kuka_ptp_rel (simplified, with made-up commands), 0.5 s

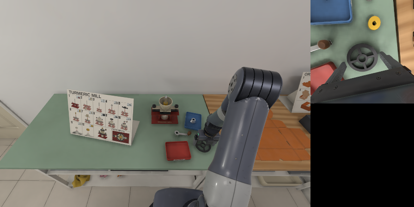R joints 13 51 101 -1 28 -17, 448 -90 26, 0 -1 -100, 9 -100 1, 104. Torso joints 573. Base. Camera 22 161 781, 70 7 -71, 11 -99 0

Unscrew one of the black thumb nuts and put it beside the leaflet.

PTP_REL {A1 -6.20, A2 -6.15, A3 -7.21, A4 0.80, A5 13.47, A6 49.60}
GRIP(50.3)
